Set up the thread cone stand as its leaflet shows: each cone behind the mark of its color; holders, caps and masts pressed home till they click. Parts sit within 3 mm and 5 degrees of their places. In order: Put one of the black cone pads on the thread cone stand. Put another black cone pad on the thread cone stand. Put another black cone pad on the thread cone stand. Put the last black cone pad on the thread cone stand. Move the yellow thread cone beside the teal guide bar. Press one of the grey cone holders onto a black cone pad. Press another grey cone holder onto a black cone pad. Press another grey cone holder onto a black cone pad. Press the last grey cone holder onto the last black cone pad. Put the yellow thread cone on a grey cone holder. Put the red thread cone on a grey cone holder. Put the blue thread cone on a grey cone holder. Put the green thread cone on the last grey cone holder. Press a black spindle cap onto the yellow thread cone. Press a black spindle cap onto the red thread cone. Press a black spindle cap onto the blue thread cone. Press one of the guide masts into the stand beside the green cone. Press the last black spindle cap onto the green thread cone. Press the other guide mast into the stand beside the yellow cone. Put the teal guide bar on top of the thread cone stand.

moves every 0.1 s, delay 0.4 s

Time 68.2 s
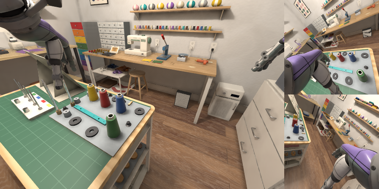C533 R588529318500600500481500598096t515488623i521606624m504606625r487607622e622535254 L447532326500600500520500402068t515511624i515399625m506456575r490460566e396514261

L532537526503491493500t500494493i500504493e521516521
L532537526503491492500t500498495
L532537526504490492500t500498497i500501500m500500499
L530537526504490493500t500494498i500504500m500500498r500500499
L530539526504490493500t500498496i500500499m501500500r499500500
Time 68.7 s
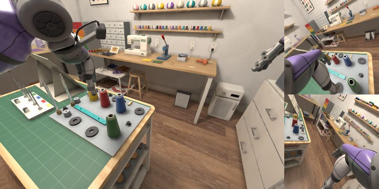C533 R588529318500600500481500598096t515488623i521606624m504606625r487607622e622535253 L462548337509600503531500405040t516491619i515416616m506456575r490460566e405522272

L529540526505490492500t500498500i500503499m501500500e527523515
L528541526505490493500t500494500i501506498m500500497r500500498e528523513
L525541527505491494500t500501498i500498499m499500500r500500501e529525511
L524543527505492494500i500496500m500500501e530527509
L519539524505493495500e527524506
